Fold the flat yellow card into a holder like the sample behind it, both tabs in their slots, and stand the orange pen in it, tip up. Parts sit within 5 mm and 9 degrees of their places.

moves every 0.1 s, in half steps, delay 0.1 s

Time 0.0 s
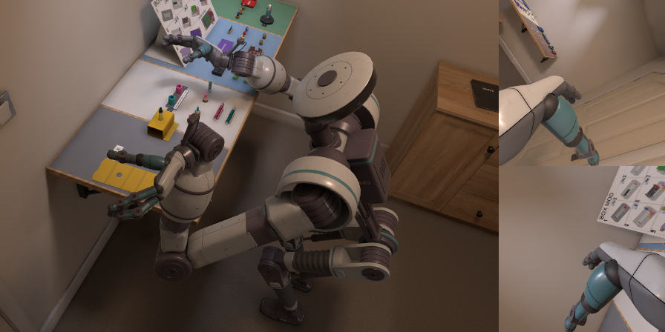C550 R470739572419483444442506581119t521486652i530630654m506630655e609817623 L452705399402496479480489597119t521513652i530370654m506370654e486815408

hold
R500496500e495510490 L500496500e501500510
R500486500e482528467 L502486500e502496530
R502472498e475532450 L502474498e503486544
R502460498e471522444 L502462500e507476545
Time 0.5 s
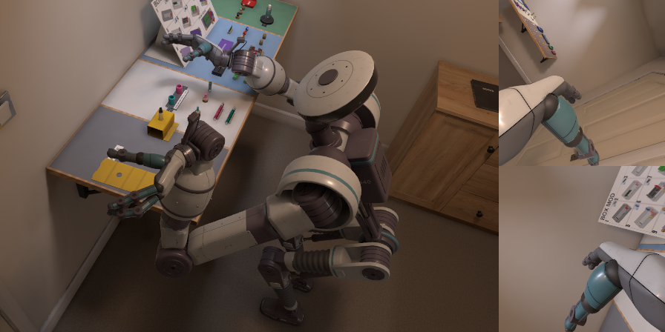C550 R470736572419482444442507581119t521486652i530630654m506630655e606821617 L453702399402496480480489597119t521513652i530370654m506370654e486813414

R502452498e471510446 L502454500e507464543
R500446498500500502500e465500448 L502446498e501456542
R498448500e469492456 L500448500500500502500e502456536
R498454502e476486464 L500454502e504462526
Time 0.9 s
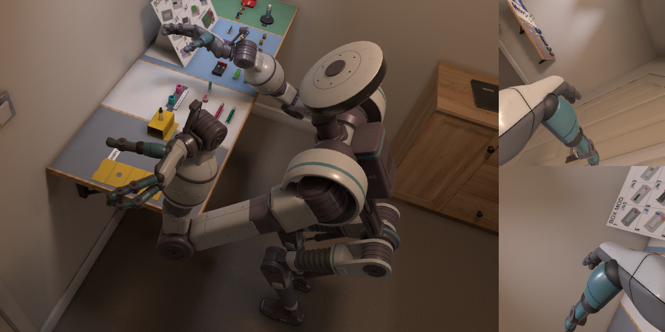C550 R470724572419482444442506581119t521486652i530630654m506630655e599821607 L453691398402496480480489597119t521513652i530370654m506370654e487804422

R500462500e486482469 L500462500e509466521
R502462500e486480471 L500460502e509464521
R504458506e484478471 L503456510e507462522
R505458510e482476471 L505452514e507460524
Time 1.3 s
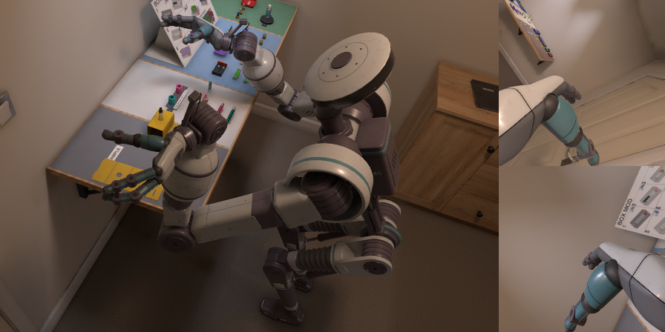C550 R469716569419482444442506581119t521486652i530630654m506630655e595817600 L453684395402496479480488597119t521514652i530370654m506370654e488797425

R505502514e502498506 L505496516498500500500 B500500500
hold
hold
hold
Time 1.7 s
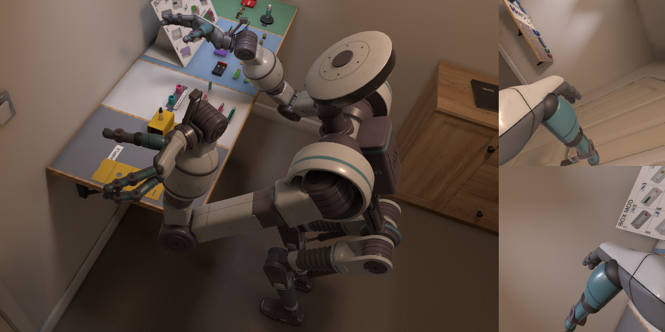C550 R470716570419482444442506581119t521486652i530630654m506630655e595817601 L453683396402496479479489597119t521514652i530370654m506370654e488797425

hold
L501496510e499498490
Le498496474
Le496494464
Le498494464
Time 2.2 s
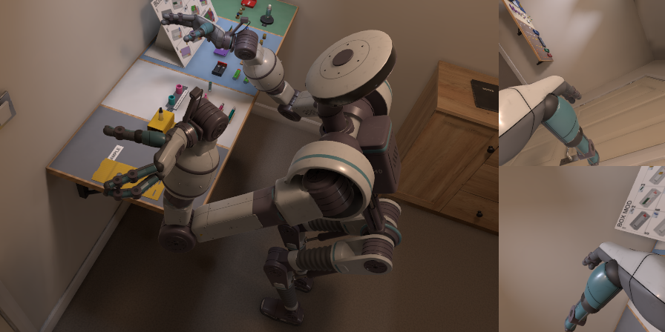C550 R471717572419482444442506581119t521486652i530630654m506630655e596817601 L453683399402495479480489597119t521514652i530370654m506370654e488796421

hold
hold
hold
hold
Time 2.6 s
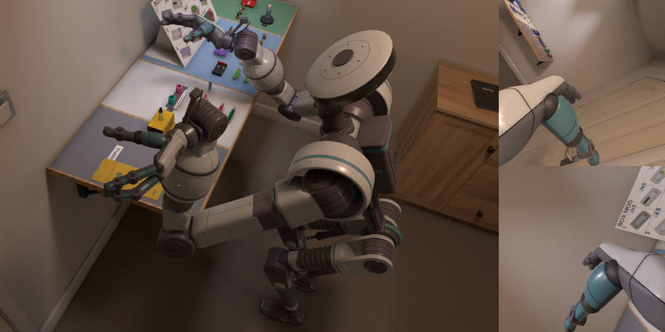C550 R470716571419482444442506581119t521486652i530630654m506630655e595817601 L453683397402495479480489597119t521514652i530370654m506370654e488796417

B499501500
B493504500
B484510500
B473516500
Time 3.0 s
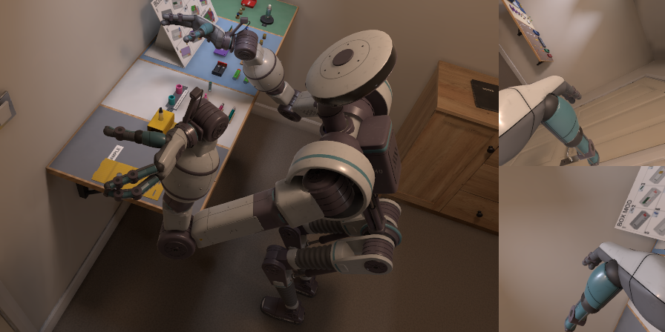C550 R471717570419482444442506581119t521486652i530630654m506630655e598817598 L454683396402496479480489597119t521514652i530370654m506370654e490796415

B462522500
B454527500
B449531500
B446533501
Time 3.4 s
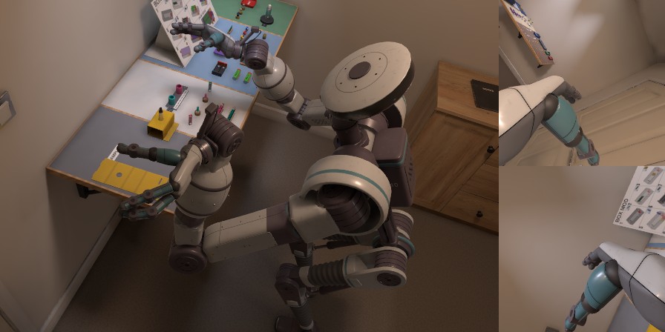C550 R484716554419482444442506581119t521486652i530630654m506630655e611817581 L467683381402495479480489597119t521514652i530370654m506370654e503796398

B446533501
B448531500
B452529500
B458525500
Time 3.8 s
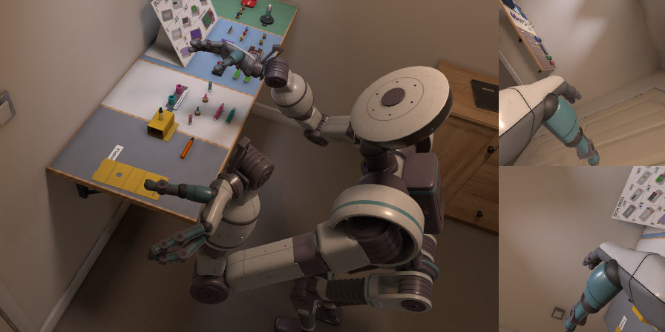C550 R501716532419482444442506581119t521486652i530630654m506630655e628817561 L484683359402495479480489597119t521514652i530370654m506370654e520796377

B467520500
B477514500
B488507500
L494502508
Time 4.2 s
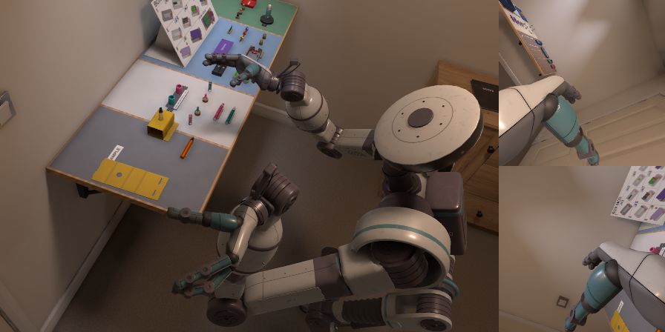C550 R511716520419482444442506581119t521486652i530630654m506630655e636817551 L494683346402495479480489597119t521514652i530370654m506370654e528796367

hold
hold
hold
hold
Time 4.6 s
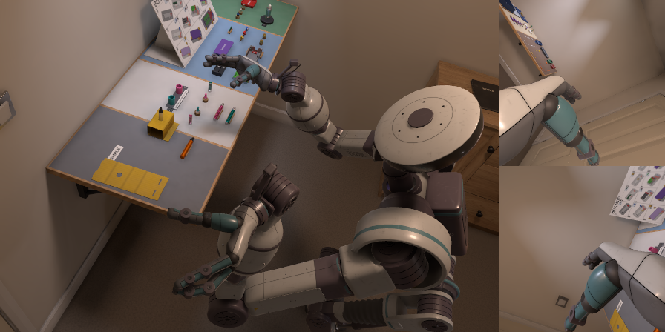C550 R510717522419482444442506581119t521486652i530630654m506630655e636817551 L493683348402496479480489597119t521514652i530370654m506370654e528796368

hold
hold
hold
Lm500501500
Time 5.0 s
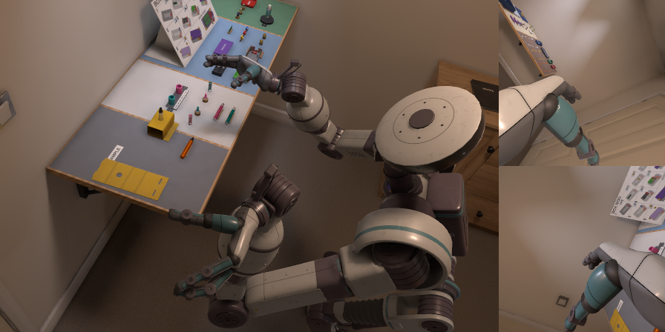C550 R510716521419482444442506581119t521486652i530630654m506630655e636817551 L494683347402495479480489597119t521514652i530370654m506370654e528796367

Li497500500m500518500
Li494500500m500549485
Li493500499m502566457
Li495500499m503552443
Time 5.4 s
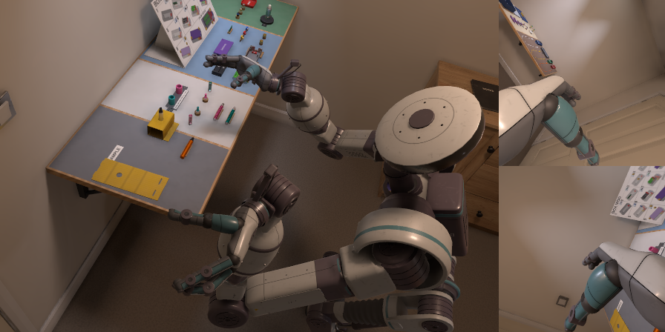C550 R510716521419482444442506581119t521486652i530630654m506630655e636817551 L494683347402495479480489597104t521514652i525371653m506408646e528796367

Lm503524457
hold
Lm500501494
hold
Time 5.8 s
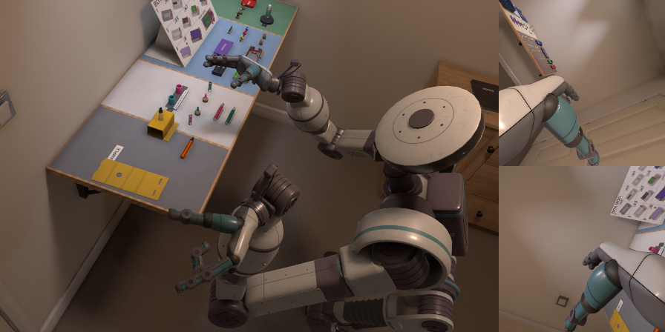C550 R510716521419482444442506581119t521486652i530630654m506630655e636817551 L494683347402495479480489597085t521514652i522371653m509446594e528796367

hold
hold
Ri498500500m500484500
Ri495500500m500452488
Ri493500499m502432459
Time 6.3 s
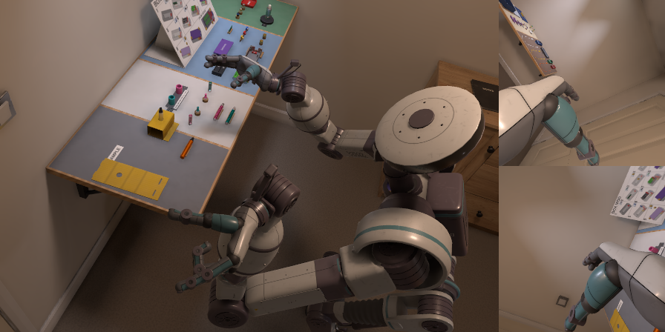C550 R510716521419482444442506581112t521486652i528629654m506608653e636817551 L494683347402495479480489597085t521514652i522371653m508446593e528796367

Ri494500499m503446442
Rm503475455
hold
Rm500499494
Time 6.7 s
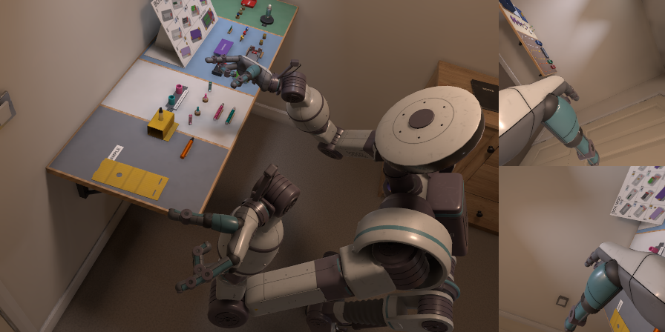C550 R510716521419482444442506581085t522486652i522629653m509555595e636817551 L494683347402495479480489597085t521514652i522371653m508446593e528796367

hold
hold
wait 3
R498502500t500501500i500492502 L498492500500498506500t500499500i499508502e501504510
R498502498t500505501i500488502 L496482498499498512500t500495501i500512502e505510524
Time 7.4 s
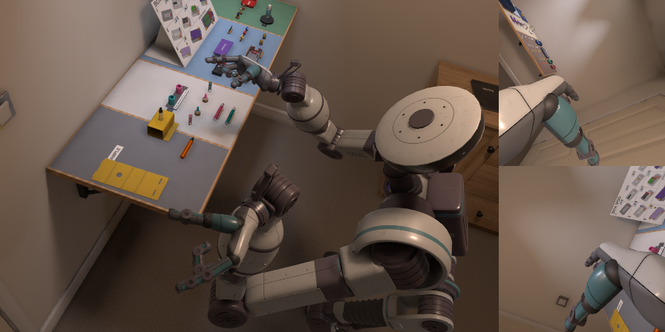C550 R510716521419482444442506581084t522487652i522627653m508554593e636817551 L494682347403494478479489597084t522513652i522373653m508446593e528796368

R496506498502498498500t500508501i500487501 L492472498497496522500t500492501i500514501e508514531
R494508496t500509501i500489500 L488460497496494530500t500491501i500512500e509516515
R490510493504496498500t500510500i500495500 L486454497496492536500t500490500i500510500
R489510491504496496500t500510500i500495500 L484450495494492538500t500490500i500510500
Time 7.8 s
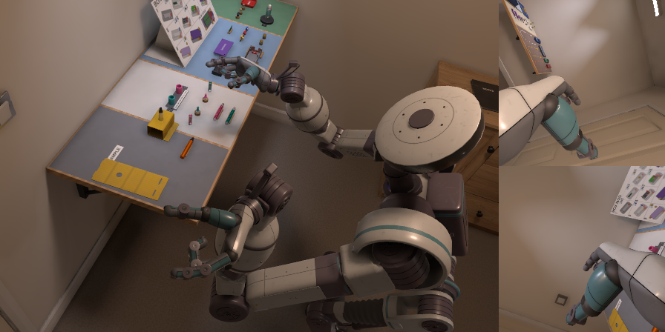C550 R509718520420484442440505580065t522497653i522612654m508554593e636816552 L492673346407474475478487597064t522503653i522390654m508446593e530798371

R487514491504496496500i500496500 L484452495494492538500t500489500i500510500
R485516489506496496500t500507501i500490501m500500499 L484452499494494536500t500489500i500511500
R483520489506494494500t500502500i500499500 L484456507492500536500t500489500i500511500
R483520487506494494500i499500500 L483458515488504535500t500489500i501511500
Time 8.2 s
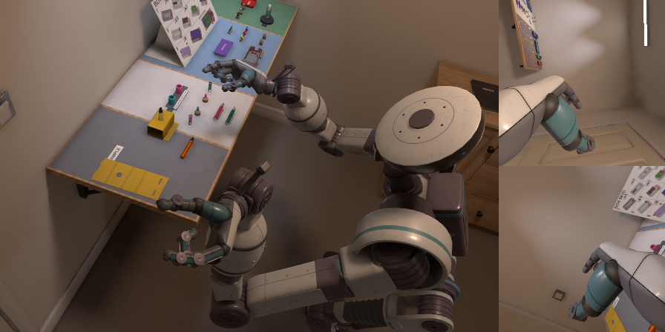C550 R506722517422489439438504578053t522506654i522605655m509554593e636814554 L489662346418450474478485596044t522489653i522404654m508446593e530798367

R481522487508494494500t500502500i500503500 L483462521486506535500t500489500i501510500
R481522485508492494500m500500501 L480464525486508535500t500489500i501511500
R481522487506492494500i500501500 L480464527486508535500t500490500i500504500
R481522487506494492500 L480464529484510533500t500490500i500504500
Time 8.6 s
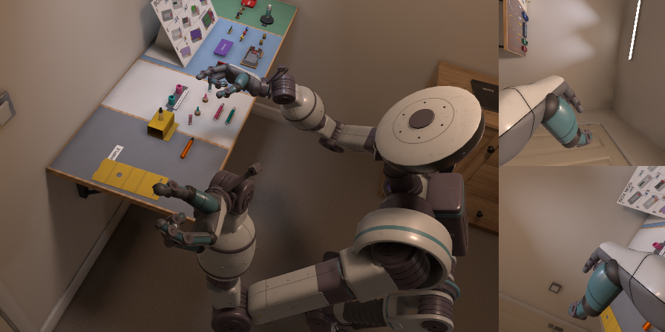C550 R502727514425495434434503575053t522508654i522608655m508554593e636812556 L485653351432428483486490599024t522476653i523416655m508446593e531799361

R481522487508494492500 L476470535482514529500t500490500i500503500
R481520485508494494500e497480518 L474478538482518527500t500499500i500504500e504498460
R481522485506492494500 L469486544481520523500t501490498i502514497m500500497
R481522485506492494500 L467490548479522521500t500499500i500501500m500500501
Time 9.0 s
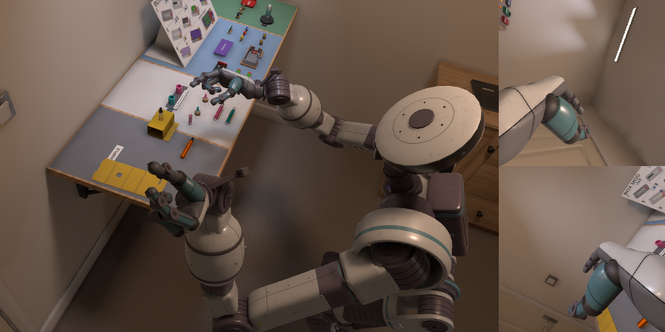C550 R497732511428502431431502572053t522508654i521608655m508554593e635808560 L480647361447415501499502600013t522468653i523422654m508446592e532798354

R481520487508494494500 L467494550479524519500t500498500i500501500m500500501
R479522487508494494500 L467494552479526517500t500492498i501505499m500500498
R479522485508494494500 L465498552479526515500t499500501i499496501m500499500
R481522485506494492500 L463504552479528513500m500500501
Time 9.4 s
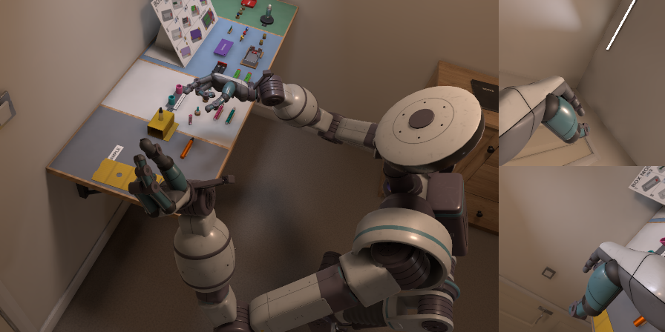C550 R493737507432509428427500569053t522508654i521608655m508554593e633805561 L474645373461410522516517597005t522461652i524425653m509445591e533797349

R481522487506494492500 L459516554480530507500t499504501
R481522485508492494500 L459522554480530501500i500498500
R481520485508492494500 L459524554480530499500e508494464
R481522487506494494500 L457526555480532499500e504490466
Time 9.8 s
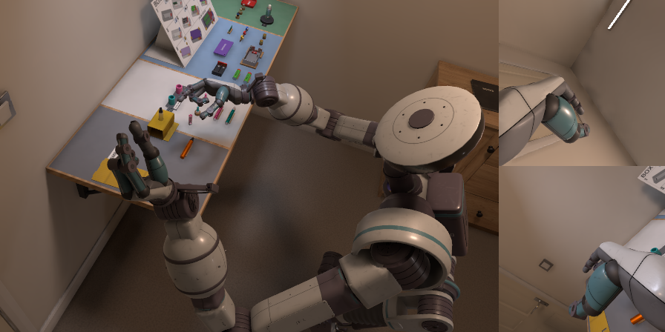C550 R489742504436517425424500565053t522508654i521608655m508554593e630802563 L465649386472414543536532588012t521465653i523419655m509446593e534797343

R481520485508494494500 L457528555480532499500
R479522485508494494500 L455530553480530497500
R479520487506494494500 L455536549483530491500
R481522485506492494500 L457544545485530487500
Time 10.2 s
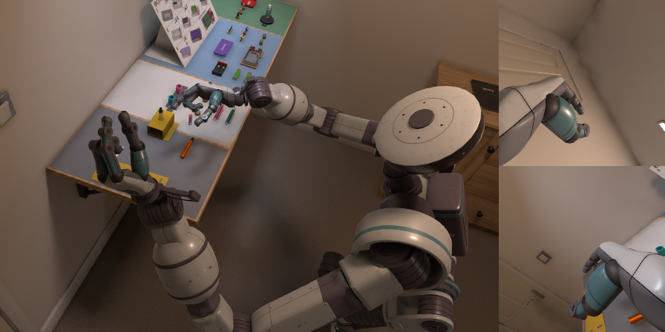C550 R485747501440523423421500561053t522508654i521608655m508554593e626800563 L456656398482421559556541572012t521465653i523419655m509446593e534795339

R481522485508492492500 L459548546485530485500
R481520485508494494500 L457552545485530483500
R479522485508494494500e482484503 L455554543485530481500
R479522485506494494500e482484503 L455554541485528481500
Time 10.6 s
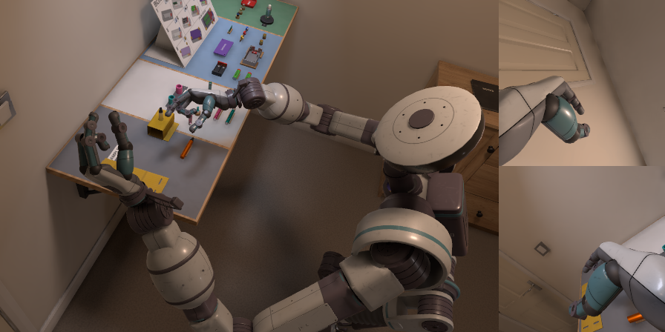C550 R481752497446530422418500557053t522508654i521608655m508554593e622797564 L447668409488430570575540552012t521465653i523419655m509446593e535795336

R481520487506494494500 L457554541485528481500
R481522485508494494500 L457556541487528479500
R479522485508494494500 L462558538487526477500
R479522485506494492500 L464564534489522475500
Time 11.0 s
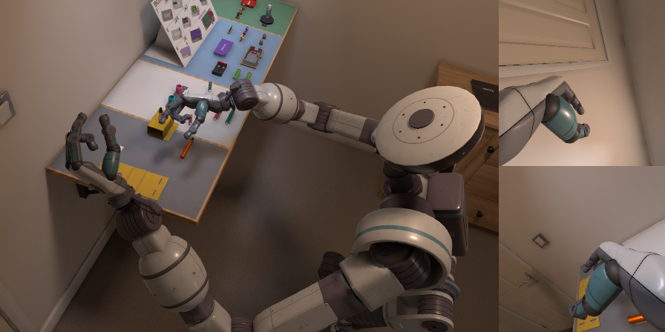C550 R476757494451537421415501553053t522508654i521608655m508554593e618794563 L438680419494438579590531531012t521465653i523419655m509446593e535795335

R481520483508492494500 L466566526490520473500
R481520485508492494500 L466570524490520471500
R481522485506494494500 L468570524490520471500
R479522487506494494500 L466570526490520471500
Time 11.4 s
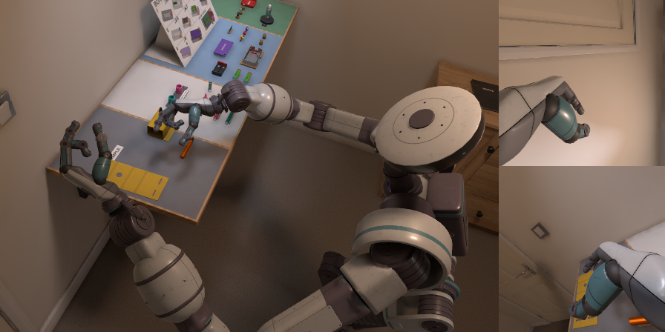C550 R472762490457543420413502548053t522508654i521608655m508554593e613792562 L431695424495445583598513515012t521465653i523419655m509446593e536786322

R479524485508494494500 L466570528490520469500
R479522485508494494500 L466570526490520469500
R481520485508494494500 L471570522492518469500
R481522485508494492500 L475572521492516469500
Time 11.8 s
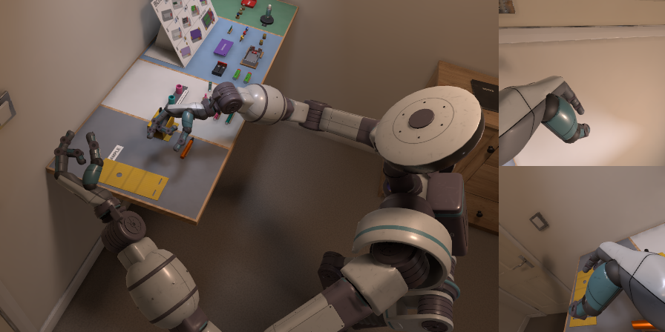C550 R468767487463549421410503544053t522508654i521608655m508554593e607790560 L424711430496450587600492500012t521465653i523419655m509446593e534777317

R479520485506494494500 L479574517492514467500
R479520483506494494500 L483576513492512465500
R479522485508494494500 L485578509492510465500
R481520485508494494500 L486578507490510465500
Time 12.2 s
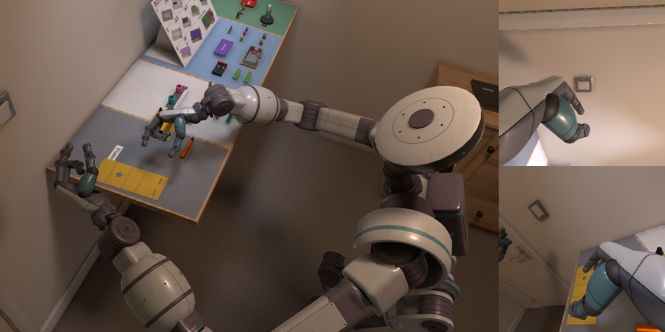C550 R464772484469555422409505540053t522508654i521608655m508554593e602788558 L420728433493455589594467491012t521465653i523419655m509446593e533766310

R481524485508494494500e474484492 L486580507490510465500
R479522485506494494500 L485578509492510465500
R479520485506494494500 L485580509492510465500
R479522485508494494500 L485578509492510465500
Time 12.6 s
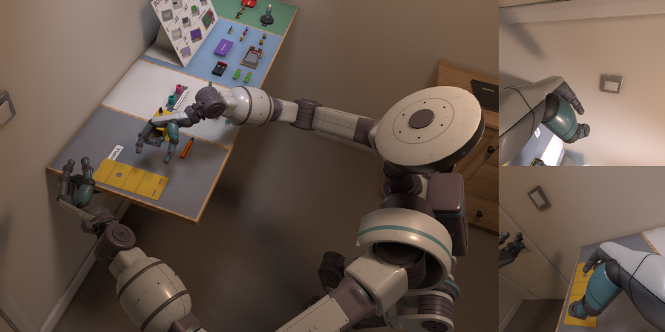C550 R459777480475560424407507536053t522508654i521608655m508554593e596786555 L417746435489462592581444487012t521465653i523419655m509446593e532757308

R479522485508494494500 L490578507492508463500
R479522483508492494500 L494578506490508463500
R481522483508492494500 L500576498490504465500
R481520485506494494500 L506576494490502465500
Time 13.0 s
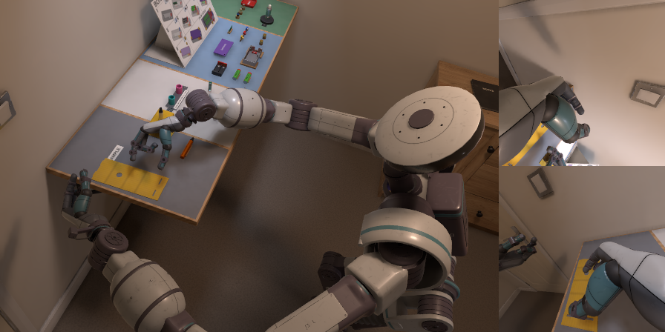C550 R455782477482566427405509531053t522508654i521608655m508554593e590784552 L415763436485470594563423486012t521465653i523419655m509446593e529751309

R481520483506494494500 L509576491490500463500
R481520487508496494500 L509570491492500465500
R487512491 L504544494493500480500
hold
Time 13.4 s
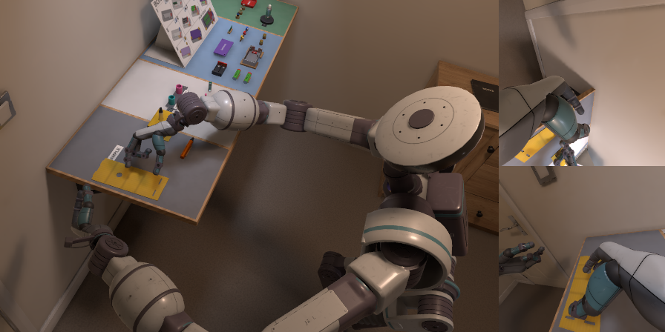C550 R451786474487569429405511528053t522508654i521608655m508554593e585782548 L417778434479479595544411490012t521465653i523419655m509446593e529747309

R502500502500500500500 L500498502498502498500
R502500502 L502498502
hold
hold
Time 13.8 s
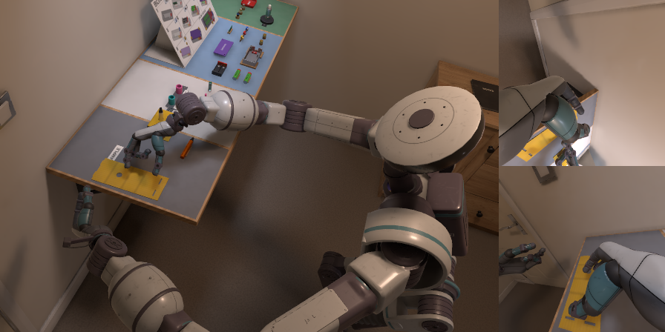C550 R452786474487569429405511528053t522508654i521608655m508554593e585782548 L417777434479480596543410491012t521465653i523419655m509446593e528747310

hold
R494506496502498498500 L504532496497500486500e496488504
R487514489504496496500 L508564492494500472500
R485516487506494496500 L509578491492500463500
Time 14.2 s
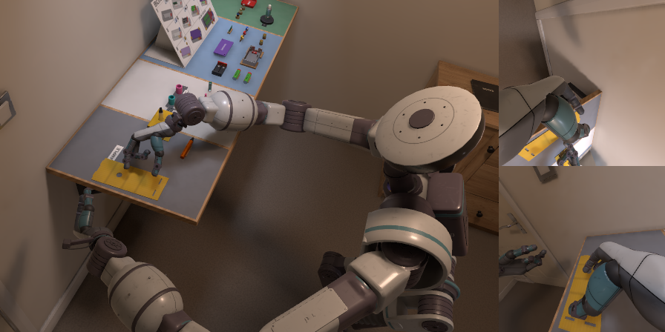C550 R450788473489570430404512527053t522508654i521608655m508554593e584781547 L418784434477484596534406493012t521465653i523419655m509446593e528745310

R487516487504496496500 L509578491492500463500
R491510491504496498500 L508574492492500465500
R492508496504498498500 L508570492492500467500e487496521
R494504498 L506554492494500474500
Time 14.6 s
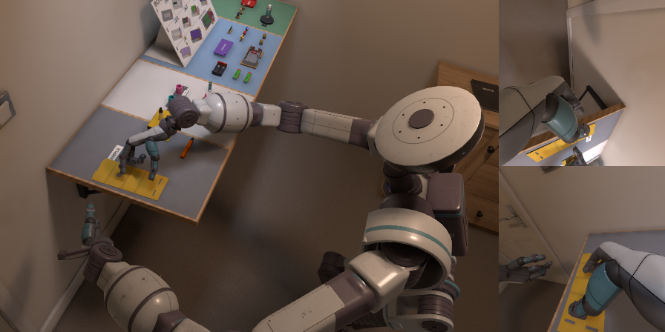C550 R448790472493573432404513525053t522508654i521608655m508554593e581780544 L419801432474496597508400498012t521465653i523419655m509446593e525745314

R496504496 L504532496495500482500
R498502498500498500500 L502516498
L500504500
hold
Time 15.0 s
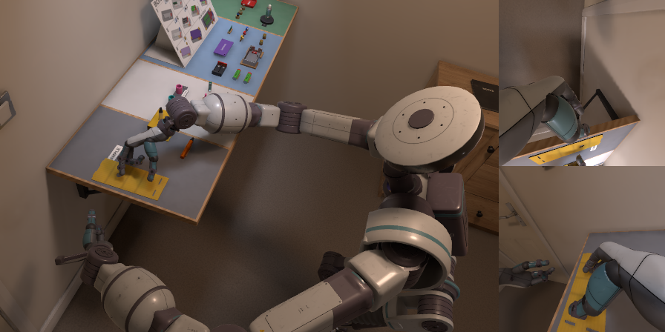C550 R448791471493573432404514524053t522508654i521608655m508554593e580780543 L420806431474500597500400500012t521465653i523419655m509446593e524745316

hold
hold
R492508508
R483518513
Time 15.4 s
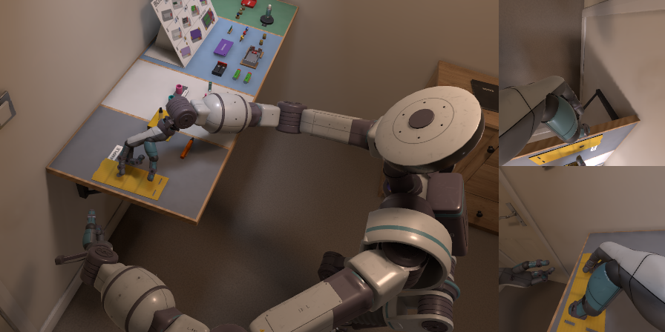C550 R447792472493573432404513524053t522508654i521608655m508554593e580780543 L420806431474500597500400500012t521465653i523419655m509446593e524745316

R479526517
R479530519
R487528513
R496524504e502502500
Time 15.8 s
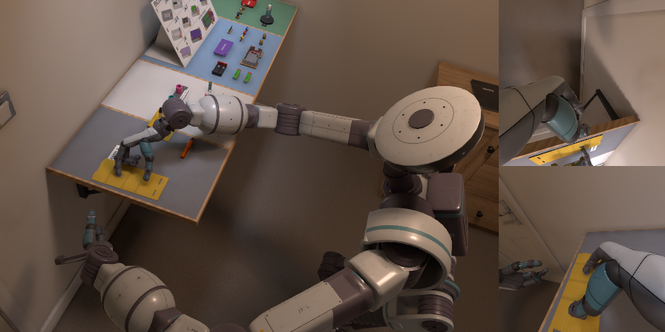C550 R443797475493573432404514524053t522508654i522608655m508554593e579781541 L420806431474500597500400500012t521465653i523419655m509446593e524745316

R500522500
R500526498
R499526490
R495524480500500494500i497502500
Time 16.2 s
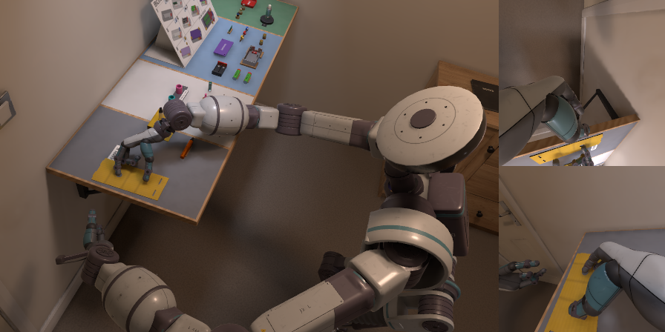C550 R443798475491573432404511525052t522508654i523606655m508554593e580781542 L420805431474500597500400500012t521465653i523419655m509446593e524745316

R492524463
R493524451
R493524445i497503500
R495524450
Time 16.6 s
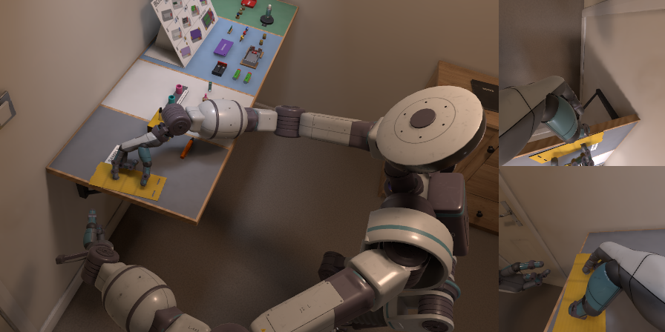C550 R441798468490573432404510525053t522508654i522608655m508554593e577782538 L420805431474500597500400500012t521465653i523419655m509446593e524745316

R497524458i497502499
R498526466i497501499
R499526478
Ri498499500
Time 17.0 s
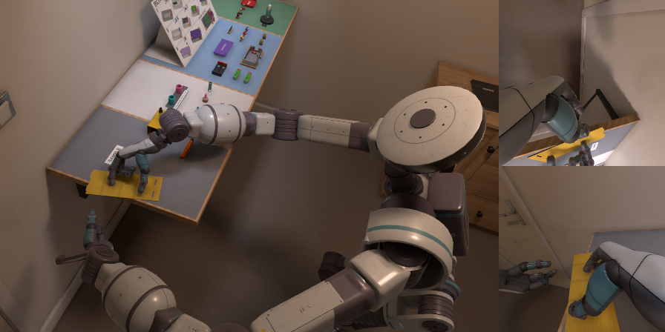C550 R441798463490573433404510525054t522508654i521611654m508554593e576783535 L420805431474500597500400500012t521465653i523419655m509446593e524745316

Ri498498501
Ri498498501
Ri497498500
Ri497498500
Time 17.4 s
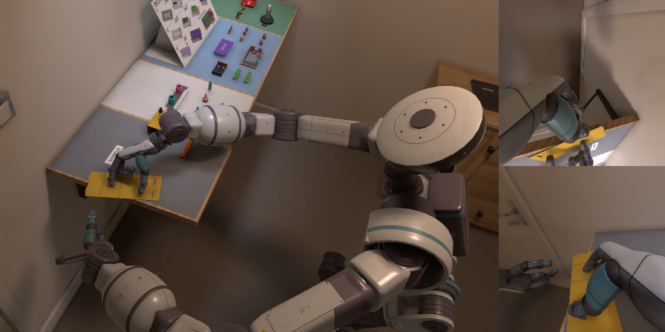C550 R441798462490573432404510525053t522508654i522609655m508554593e576783535 L420805431474500597500400500012t521465653i523419655m509446593e524745316

R500524496 L496504502
R500518496 L493502512
R500512496 L488502525500498500500
R502500496i497498500 L483502541500496500500
R510490501i497497500 L481500553498494500500
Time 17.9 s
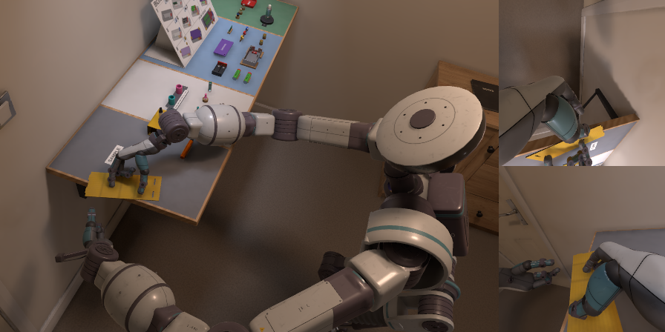C550 R441797462491573432404511524054t522508654i521610655m508554593e575782535 L419805434473500596500400500012t521465653i523419655m509446593e522745320

R531486512500498494500 L483498555498494498500
R555482525i500499500e533498546 L487496551500494500500
R572484536498496498500i501501500e549504559 L493498542
R580488539498494498500e558508562 L498498536500498500500
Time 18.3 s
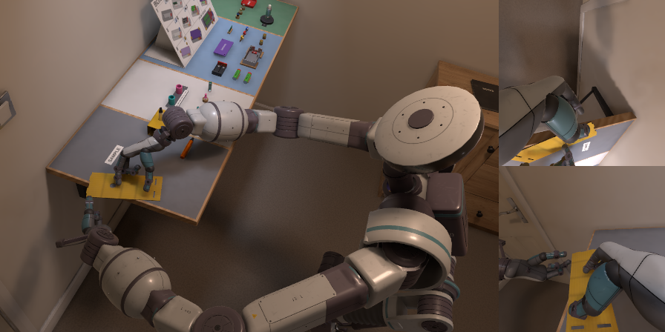C550 R449794466493574433404513524052t522508654i520607655m508554593e582782544 L415805446470500595500400500012t521465653i523419655m509446593e518745328

R578496537500494498500i501501500 L500500532
R568498530500494500500 L500500530
R545508519 L499502524
R521518509 L499502516t500498500i500501500
